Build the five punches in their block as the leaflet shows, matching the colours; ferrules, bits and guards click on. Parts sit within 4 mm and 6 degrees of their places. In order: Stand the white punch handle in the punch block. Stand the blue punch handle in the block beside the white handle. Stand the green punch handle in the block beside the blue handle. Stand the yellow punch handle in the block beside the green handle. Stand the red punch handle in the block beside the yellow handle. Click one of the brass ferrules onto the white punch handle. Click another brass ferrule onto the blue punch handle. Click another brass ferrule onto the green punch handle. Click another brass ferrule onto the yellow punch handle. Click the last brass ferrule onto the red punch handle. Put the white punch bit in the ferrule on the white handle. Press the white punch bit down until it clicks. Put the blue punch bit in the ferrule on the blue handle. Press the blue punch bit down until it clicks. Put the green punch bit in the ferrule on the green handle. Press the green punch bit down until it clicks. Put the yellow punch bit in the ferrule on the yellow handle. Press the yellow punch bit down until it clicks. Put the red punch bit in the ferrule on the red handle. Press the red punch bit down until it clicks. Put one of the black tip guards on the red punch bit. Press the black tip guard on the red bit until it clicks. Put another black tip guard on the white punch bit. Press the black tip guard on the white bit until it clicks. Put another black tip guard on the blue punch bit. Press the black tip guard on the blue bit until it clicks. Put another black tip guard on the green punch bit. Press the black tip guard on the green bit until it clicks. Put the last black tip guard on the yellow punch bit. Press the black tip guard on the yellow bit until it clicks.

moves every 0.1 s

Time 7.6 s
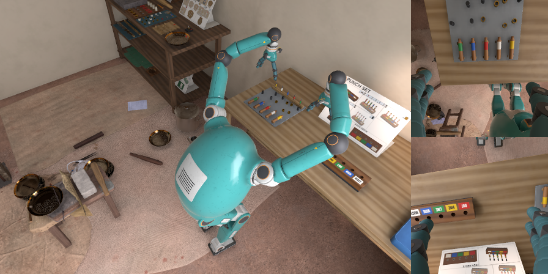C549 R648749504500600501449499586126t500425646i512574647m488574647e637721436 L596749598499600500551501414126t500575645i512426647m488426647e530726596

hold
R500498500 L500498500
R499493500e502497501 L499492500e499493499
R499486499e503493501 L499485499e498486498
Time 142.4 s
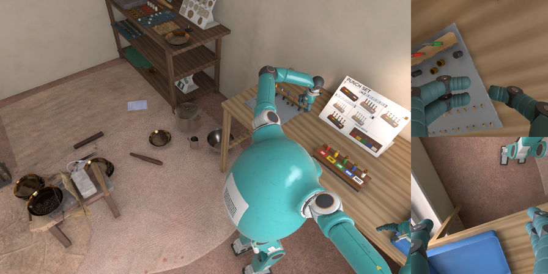C549 R683766348500600501468499595126t500425646i512574647m488574647e632714292 L656801578496598520517521404021t500520630i512481631m488481630e586727560

L482504549502492500500
L482504550502492500500e499501500
L482507549502493500500
L484511545502493500500
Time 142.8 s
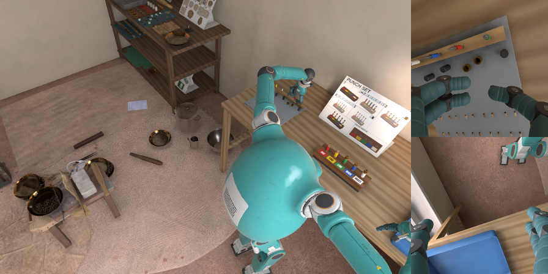C549 R683766349500600501468499595126t500425646i512574647m488574647e632714292 L649803601493597522529523407021t500520630i512481631m488481630e585728560

L488520531502495501500
L494525516
L498521505
L500513501
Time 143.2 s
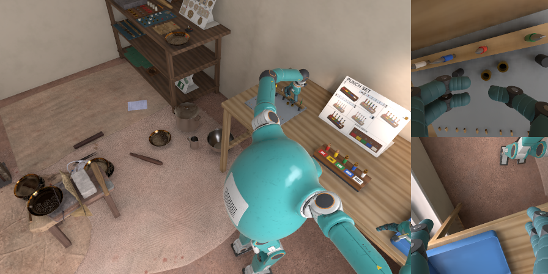C549 R683766349500600501468499595126t500425646i512574647m488574647e632714292 L645813609491597523532524409021t500520630i512481631m488481630e588733560

L500506500
hold
hold
hold
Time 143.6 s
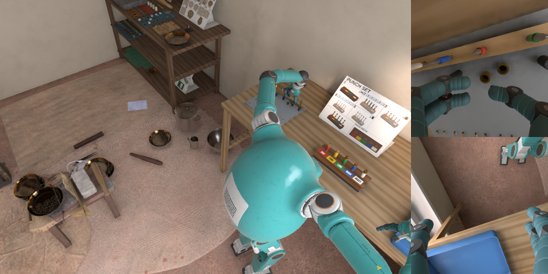C549 R683766349500600501468499595126t500425646i512574647m488574647e632714292 L645814609491597523532525409021t500520630i512481631m488481630e589734560

L501506500500499499500
L501513500
L501518499
L500519500
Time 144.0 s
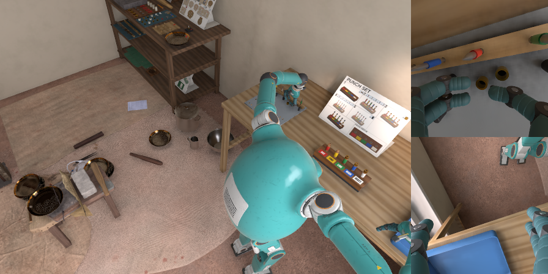C549 R683766349500600501468499595126t500425646i512574647m488574647e632714292 L646820609492597523534524409021t500520630i512481631m488481630e590737560

L499516500
L500510500
L500504500
hold
L500501500t500495500i500504500m500504500
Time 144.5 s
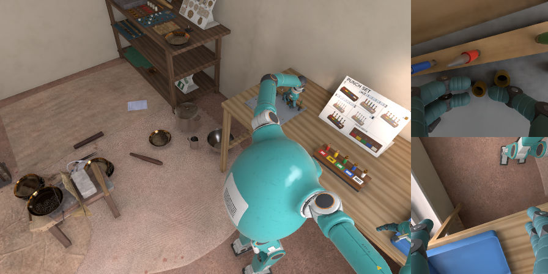C549 R683766348500600501468499595126t500425646i512574647m488574647e632714292 L645824609492597523534524409021t500519630i512481631m488481630e591739559

Lt500494500i500505500m500505500
Li500505500
Lt500497500i500505500m500505500
Lt500497500i500505500m500505500
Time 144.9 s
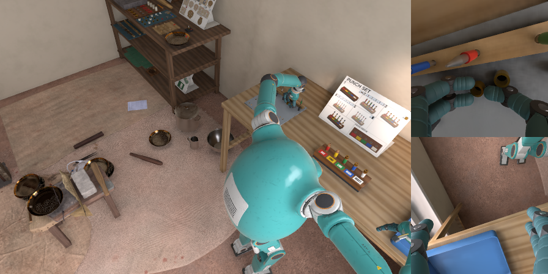C549 R683766348500600501468499595126t500425646i512574647m488574647e632714292 L646824609492597523534524409010t500514630i512487631m488487631e591739559

Lt500500499i500501500m500505500
Lt500497497i500503498m500502498
Lt500493494i500507496m500506496
L500500500t500490493i500508495m500507495
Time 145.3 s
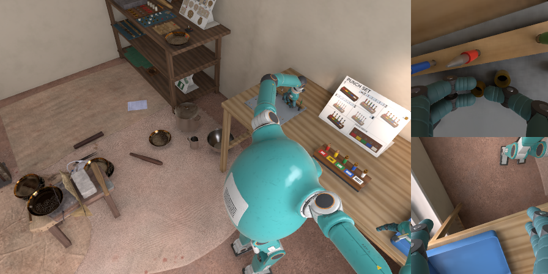C549 R683766349500600501468499595126t500425646i512574647m488574647e632714292 L645824609492597523534524409009t500514629i512488630m488488630e591739559

L500496500t500490494
L500492500t500489494i500509496m500509496
L500487500
L500484500i500510495m500509495
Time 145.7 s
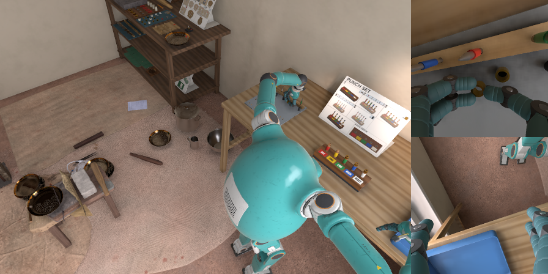C549 R683766349500600501468499595126t500425646i512574647m488574647e632714292 L645820609492597523534524409008t500514630i512488631m488488631e590737560

L501482500t500488493
L501484500t500488492
L500491500m500510494
hold
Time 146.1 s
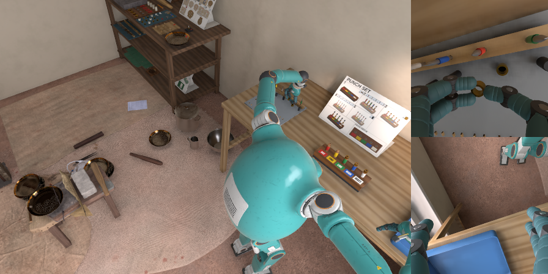C549 R683766348500600501468499595126t500425646i512574647m488574647e632714292 L646814609492597523534524409008t500514630i512488631m488488631e588734560

L500500500
hold
L500498500
L501490497
L502481493499500500500
L505473484498501500500
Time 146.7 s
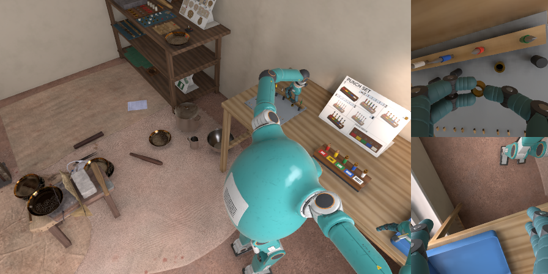C549 R683766349500600501468499595126t500425646i512574647m488574647e632714292 L646810608492597523533524409008t500514630i512488631m488488631e587732560

L509470474497503500500
L512474463496506500500
L515480456495508500500
L516484454494508500500
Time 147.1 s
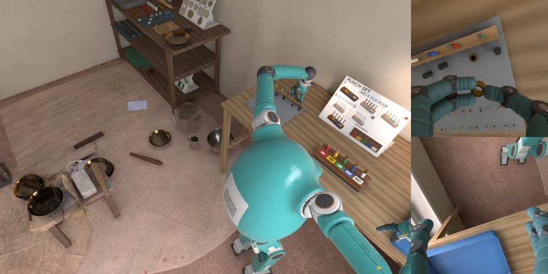C549 R683766348500600501468499595126t500425646i512574647m488574647e633714292 L651799593494598518526519405008t500514630i512488631m488488631e584726560

L517484453493508500500e503489498
L516484454493508500500e505491498
L516484454493509500500
L516487452493509500500
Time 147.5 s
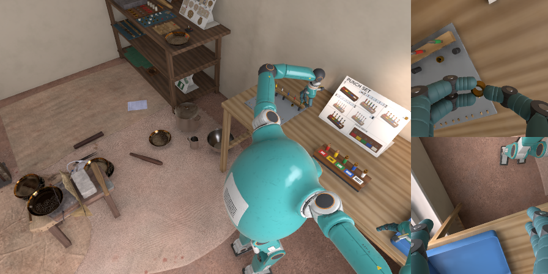C549 R683766348500600501468499595126t500425646i512574647m488574647e632714292 L658791572496599509513510401008t500514630i512488631m488488631e586723559

L517490452494508500500
L517492452494508499500
L517495451493509499500
L516499451493509500500
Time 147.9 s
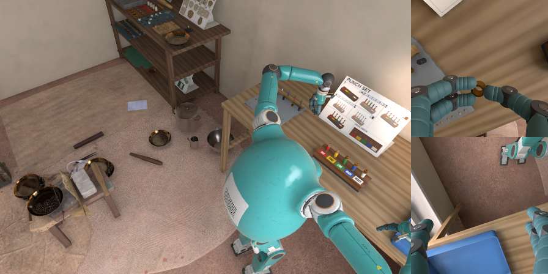C549 R683766348500600501468499595126t500425646i512574647m488574647e633714292 L665788550497600501500501400008t500514630i512488631m488488631e592723558

L518500451494508500500e523502495
L518500451494508500500
L517500451494509500500
L517500451493509499500
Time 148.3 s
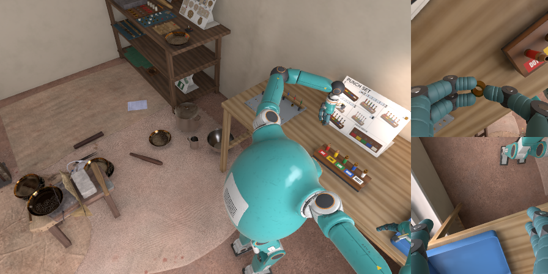C549 R683766348500600501468499595126t500425646i512574647m488574647e633714292 L672788528497600492487492401008t500514630i512488631m488488631e602725555

L517500451493508499500
L517500451494508500500
L517500451494508500500e530504485
L518501451494508499500
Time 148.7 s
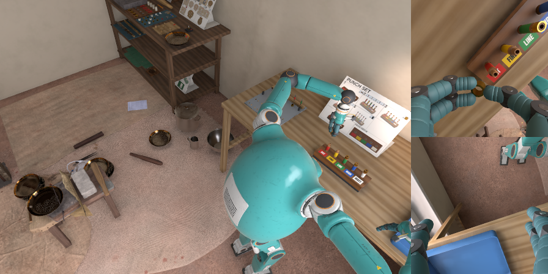C549 R683766349500600501468499595126t500425646i512574647m488574647e632714292 L679788506495598483474483405008t500514630i512488631m488488631e615728550

L517502453494508499500
L512510465495506500500
L508516478497504499500
L503516490
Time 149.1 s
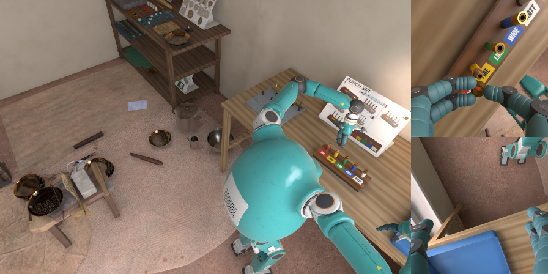C549 R683766348500600501468499595126t500425646i512574647m488574647e633714292 L684792489494597477465477409008t500514630i512488631m488488631e625732544

L500512497
L500506500
hold
hold
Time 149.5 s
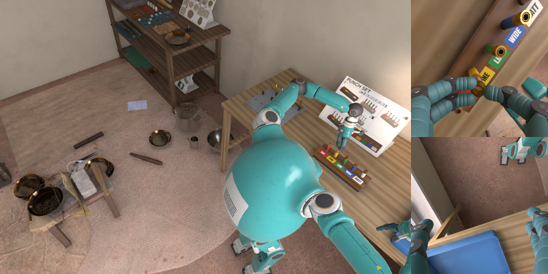C549 R683766348500600501468499595126t500425646i512574647m488574647e632714292 L685795489494597477465476409008t500514630i512488631m488488631e625734543

hold
L500501500
L500504500
L499506501500500501500
L499505501
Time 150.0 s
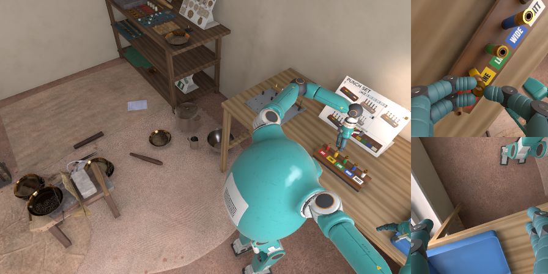C549 R683766348500600501468499595126t500425646i512574647m488574647e632714292 L684796489494597477465476409008t500514630i512488631m488488631e625735543

L500503500
L500502499
L499501497
L499501496507500497500
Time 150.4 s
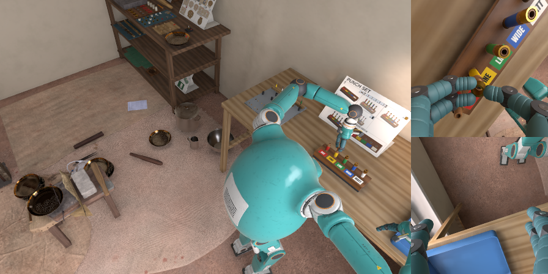C549 R683766349500600501468499595126t500425646i512574647m488574647e632714292 L684797488494597477465476409008t500514630i512488631m488488631e625735543

L499501497514500494500
L499500497517500494500
L499501497518500494500
L499501497518500493500
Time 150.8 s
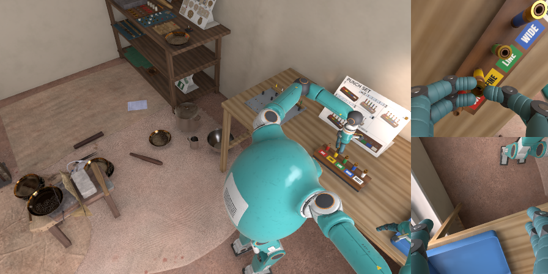C549 R683766348500600501468499595126t500425646i512574647m488574647e632714292 L684798488501600497464498407008t500514630i512488631m488488631e629731540

L499502497517500493500
L500503498511500496500
L500503500
L500504502501500500500
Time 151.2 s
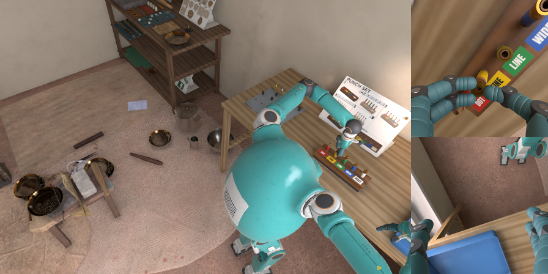C549 R683766348500600501468499595126t500425646i512574647m488574647e633714292 L684799487510598517465519408008t500514630i512488631m488488630e633729536

L500506502
L500506501
L500505500
L500504500
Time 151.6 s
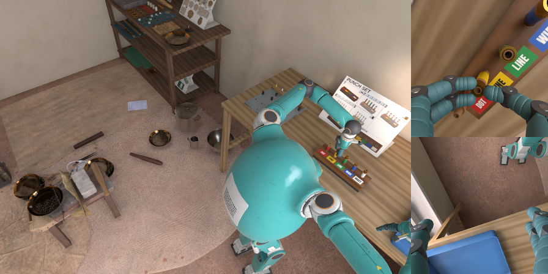C549 R683766348500600501468499595126t500425646i512574647m488574647e632714292 L684800488510598518465520409008t500514630i512488631m488488630e633730536

L500500500
hold
hold
hold
hold
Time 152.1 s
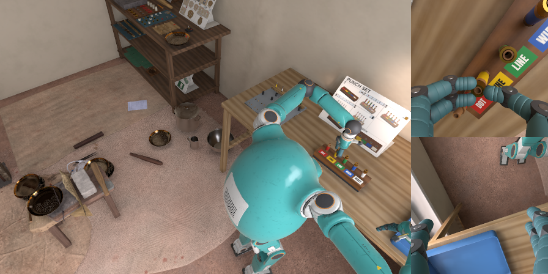C549 R683766348500600501468499595126t500425646i512574647m488574647e633714292 L684800488510598518465520409008t500514630i512488631m488488630e633730536

hold
L500505500t500486490i500512493m500512493
L500509500t500482487i500515491m500515491
L499511500t500481487i500516491
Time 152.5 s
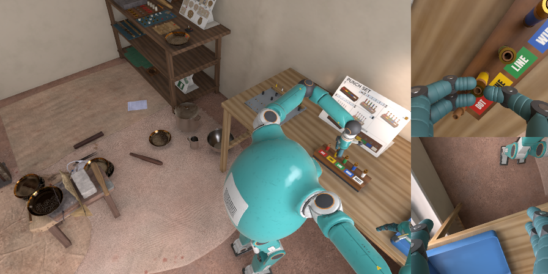C549 R682766348500600501468499595126t500425646i512574647m488574647e632714292 L684801488510598517465520409008t500513629i512488630m488488630e633730536

L499513500m500516491
L499513501i500516490
hold
L498507502
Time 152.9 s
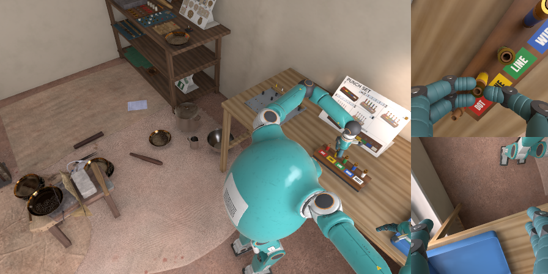C549 R682766348500600501468499595126t500425646i512574647m488574647e633714292 L684801487510598517465520408008t500513629i512488630m488488629e633731536

L498502502
L500501501
L500501501
hold
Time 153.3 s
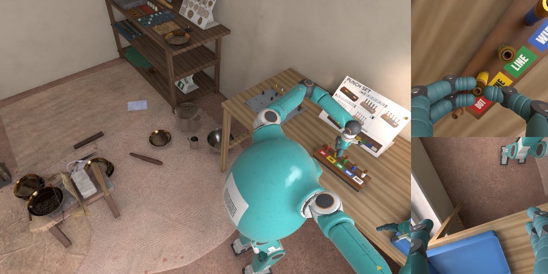C549 R683766349500600501468499595126t500425646i512574647m488574647e633714292 L684801488510598517465520408008t500513629i512488630m488488630e633730536

hold
Lt500486490i500513493m500512493
Lt500495497i500505498m500505498
Lt500501500i500499500m500499500
Lt500502500i500498500m500498500
Lt500504500i500496500m500496500
Lt500504500i500496500m500496500
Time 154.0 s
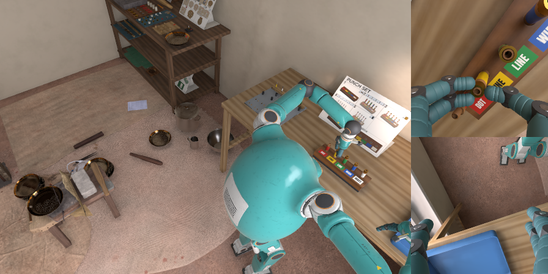C549 R683766348500600501468499595126t500425646i512574647m488574647e632714292 L684801488510598517465520409012t500515629i512486630m488486630e633730536

hold
hold
L500499500
L500490500
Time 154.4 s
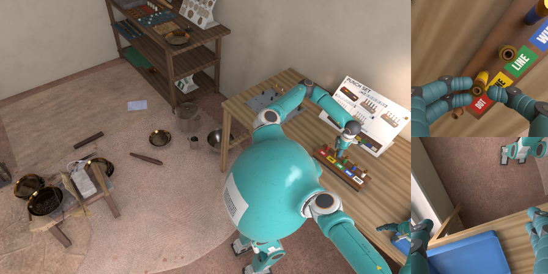C549 R683766349500600501468499595126t500425646i512574647m488574647e632714292 L684801488510598517465520409017t500518629i512483630m488483630e633730536

L499481503500499500500
L495482519499494500500
L490488536497489500500
L487496547497485500500
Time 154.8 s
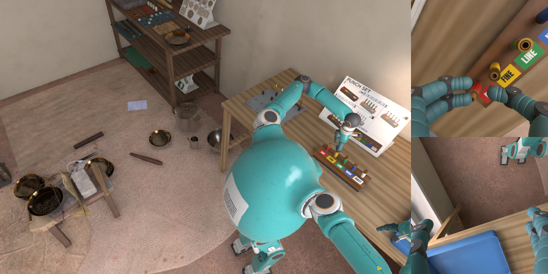C549 R683766348500600501468499595126t500425646i512574647m488574647e632714292 L682794496509598516473518405018t500518629i512483630m488483630e627727542

L485503552497483500500t500502500i500498500m500498500
L485505553497483499500
L485505553497483499500
L485505553496483500500e465496516
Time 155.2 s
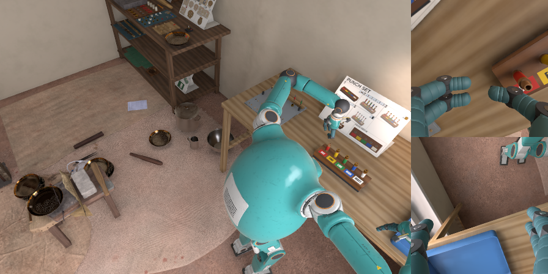C549 R683766349500600501468499595126t500425646i512574647m488574647e632714292 L676795516506599514495514401021t500519629i512482631m488482630e610727552

L485506554496483500500
L485505553497483499500
L485505552497483499500
L485505553497483499500
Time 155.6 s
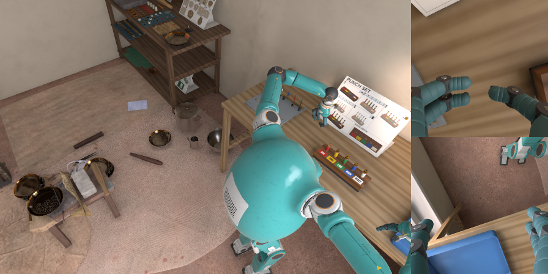C549 R683766349500600501468499595126t500425646i512574647m488574647e632714292 L669797542503600508525507403021t500520629i512481631m488481630e596726557

L484505554497483500500
L485505552497483500500
L485505552497483499500
L485505553497483499500
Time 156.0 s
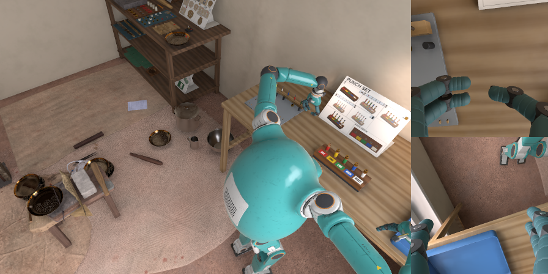C549 R683766349500600501468499595126t500425646i512574647m488574647e632714292 L664799563502600504546503411021t500520629i512481631m488481630e588726559

L484505554497483499500e495501501
L485505552497484499500
L485505552498484499500
L485509552498483500500
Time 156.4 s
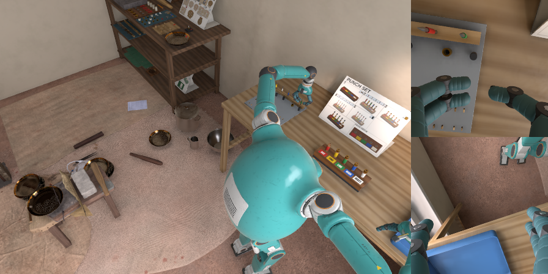C549 R683766348500600501468499595126t500425646i512574647m488574647e632714292 L657802589503600499570497428021t500520629i512481631m488481630e588728560

L486512549497484500500
L490520533498489500500
L495526517500494500500
L499522506
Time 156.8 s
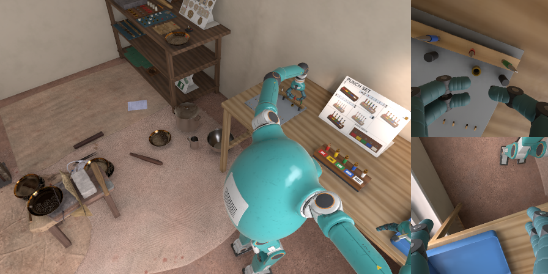C549 R683766349500600501468499595126t500425646i512574647m488574647e632714292 L653810604503600496581495441021t500520629i512481631m488481630e595736559

L499514502
hold
L500502500
hold
hold
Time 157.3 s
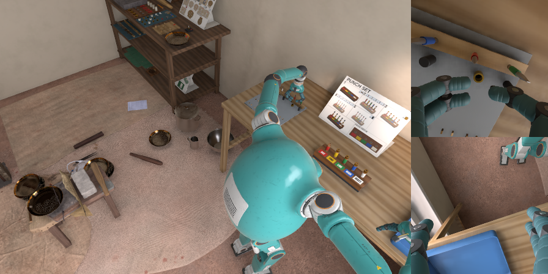C549 R683766349500600501468499595126t500425646i512574647m488574647e632714292 L652814605504600497581495442021t500520629i512481631m488481630e595738558

L501506500
L502513499
L501518499
L500519500501500499500
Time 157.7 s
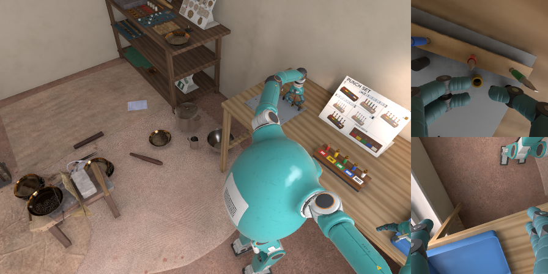C549 R683766348500600501468499595126t500425646i512574647m488574647e632714292 L653819604504600497581495442021t500520629i512481631m488481630e597741558

L500516500
L500509500
L500504500
hold
